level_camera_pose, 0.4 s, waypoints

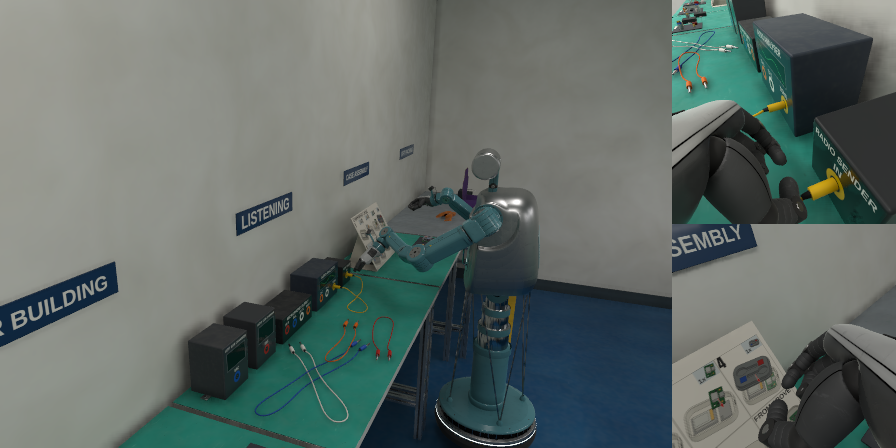R 409 625 2637, -83 55 -12, -14 0 99, 7, tips 18 31 106, 18 63 108, 6 44 74. L 105 812 2174, -50 82 27, 39 -6 92, 7, tips 16 -31 106, 18 -63 108, 7 -44 66. Base. Camera 1710, 0 26 97, 100 -1 0
R602656909417555488486500599007t500500500i500500500m500500500 L526703794450582527539494592007t500500500i500500500m500500500 B500500500

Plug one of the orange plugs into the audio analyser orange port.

R602656909417555488486500599008t500500501m499500500 L530696775475574563563463568007t501500500m500500507
